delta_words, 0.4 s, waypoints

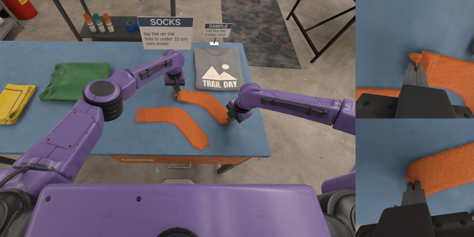R 254 665 334, -3 100 5, -51 -5 86, 3. L -9 665 499, 5 100 0, 100 -5 -4, 4. Base. Head 0 63. Camera 1536, 0 89 45, 100 0 0

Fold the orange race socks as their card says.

R right 1 up 58 away 7 tipaway 0 close 1 L left 1 up 58 away 7 tipaway 0 close 2 B500500500
